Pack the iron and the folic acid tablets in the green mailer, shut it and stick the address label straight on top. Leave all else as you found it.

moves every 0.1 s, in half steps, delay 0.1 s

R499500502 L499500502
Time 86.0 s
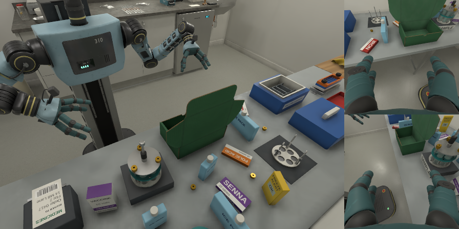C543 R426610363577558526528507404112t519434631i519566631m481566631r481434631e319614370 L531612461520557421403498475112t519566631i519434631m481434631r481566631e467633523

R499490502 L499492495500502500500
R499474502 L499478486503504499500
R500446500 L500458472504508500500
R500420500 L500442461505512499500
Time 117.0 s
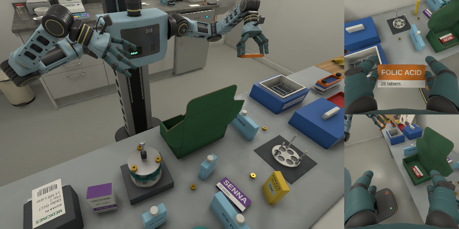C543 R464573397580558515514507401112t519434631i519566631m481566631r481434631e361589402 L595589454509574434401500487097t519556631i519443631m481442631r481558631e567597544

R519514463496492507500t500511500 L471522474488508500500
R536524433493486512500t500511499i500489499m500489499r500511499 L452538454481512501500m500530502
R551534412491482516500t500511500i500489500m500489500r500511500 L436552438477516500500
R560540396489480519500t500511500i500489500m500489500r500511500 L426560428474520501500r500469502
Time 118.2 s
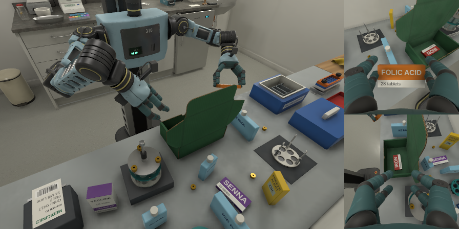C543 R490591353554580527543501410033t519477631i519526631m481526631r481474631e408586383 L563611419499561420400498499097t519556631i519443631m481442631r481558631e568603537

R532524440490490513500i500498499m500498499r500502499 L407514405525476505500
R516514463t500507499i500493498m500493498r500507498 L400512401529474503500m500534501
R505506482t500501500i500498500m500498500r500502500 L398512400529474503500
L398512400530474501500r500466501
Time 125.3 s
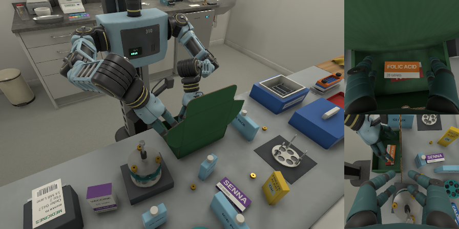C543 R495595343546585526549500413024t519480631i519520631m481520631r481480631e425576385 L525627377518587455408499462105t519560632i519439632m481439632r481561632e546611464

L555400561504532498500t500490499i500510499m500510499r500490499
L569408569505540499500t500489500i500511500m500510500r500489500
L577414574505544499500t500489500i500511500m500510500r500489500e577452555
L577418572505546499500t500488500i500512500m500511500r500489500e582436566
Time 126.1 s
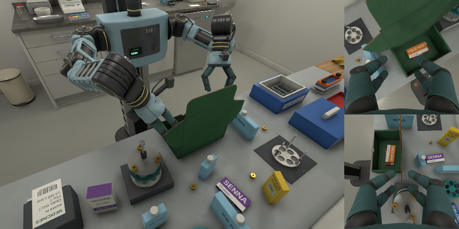C543 R496595343546585526549500413024t519480631i519520631m481520631r481480631e425576385 L545598398499589455400502506053t519534631i519465631m481463632r481536631e567595479

L552460514504546498500t500488500i500512500m500512500r500488500
L545472503504546498500t500494500i500507500m500512500r500493500
L538484490504546498500t500496500i500506500m500506500r500494500
L534492478504546498500t500498499i500502499m500502499r500498499
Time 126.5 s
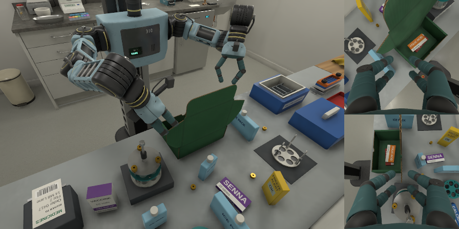C543 R496595343546585526549500413024t519480631i519520631m481520631r481480631e425576385 L554592400488590459406502533029t519522631i519476631m481476632r481524631e571589483

L531500470504546498500t500495498i500507498m500506498r500493498
L527504465504546498500t500499500i500502500m500503500r500497500
L526504462504546498500m500502500
L526504462504544498500t500502501
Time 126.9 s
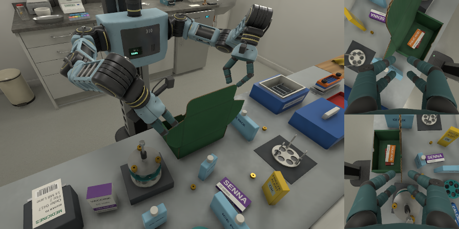C543 R496595343546585526548500413024t519480631i519520631m481520631r481480631e425576385 L560592395478591466418501557022t519519631i519480631m481480631r481519631e568585478

L526506462502544497500
L525506461502544497500
L524506463502544497500
L521504468502538497500
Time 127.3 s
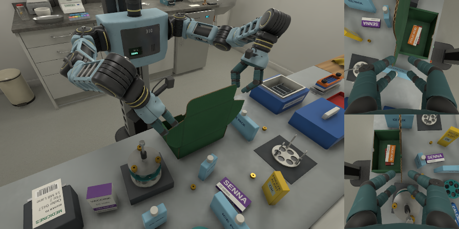C543 R496595343546585526548500413024t519480631i519520631m481520631r481480631e424576385 L564593388470592475436500577024t519520631i519479631m481480631r481520631e563579469

L516502477501530498500
L510500487501520498500
hold
hold
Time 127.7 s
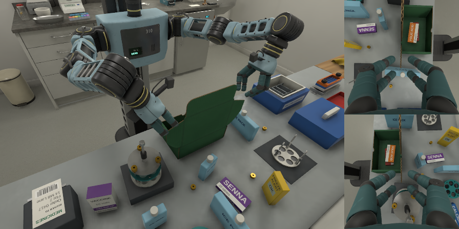C543 R496595343546585526548500413024t519480631i519520631m481520631r481480631e424576385 L567594384466592481450499587024t519520631i519479631m481480631r481520631e552567460

hold
hold
hold
hold
hold
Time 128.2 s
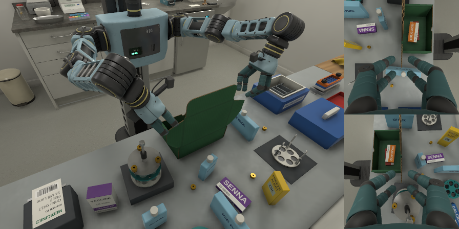C543 R496595343546585526549500413024t519480631i519520631m481520631r481480631e424576385 L567594384467592482451500587024t519520631i519479631m481480631r481520631e549565458

R504512509t500503499i500496499m500496499r500504499 L494514503t500497499i500504499m500503499r500496499
R513526514t500508497i500488496m500488496r500512496 L488530500498502499500t500492497i500512496m500511496r500488496
R520540518t500503499i500495499m500495499r500505499 L485546498t500497499i500505499m500504499r500495499
R526546519t500506498i500490496m500490496r500510496 L481550496t500494498i500510497m500510497r500490496
R524544518500502500500t500501502i500499502m500499502r500501502 L482548495t500499502i500501502m500500502r500499502
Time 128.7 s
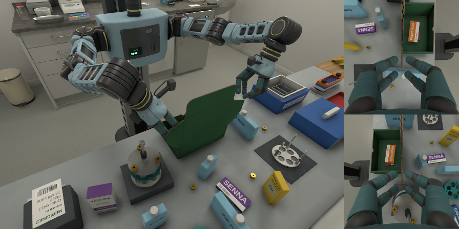C543 R497598345546585526548500413011t519486629i519513629m481513629r481487629e424578385 L566598383467593482451500587012t519515629i519487629m481486629r481513629e552569459

R521540516 L481542496m500500502r500499502
R512524511t500501502i500501503m500501503r500499503 L487528499t500499501i500500502m500500502
R505512507t500504500i500498501m500498501r500502501 Lt500496500i500503501m500502501r500497501
Rt500505500i500496500m500496500r500504500 Lt500495500i500504500m500504500r500496500
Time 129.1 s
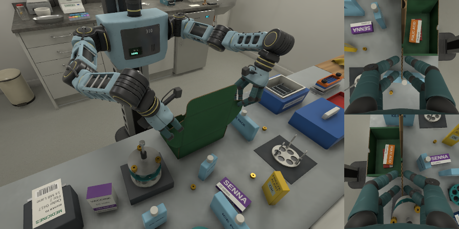C543 R501605347546585525548500412009t519487631i519512631m481512631r481488631e424583385 L564605382467593481451500587009t519514631i519488631m481487631r481511631e554576460

Rt500505500i500495500m500495500r500505500 Li500505500m500504500r500495500
Rt500505500i500495500m500495500r500505500 Lt500496500i500505500m500504500r500495500
Rt500503500i500497500m500499500r500505500 Lt500495500i500502500m500504500r500499500
R498500503500506500500t500506497i500491496m500491496r500508496 L497500505500494500500t500499500i500502499m500501500r500498499
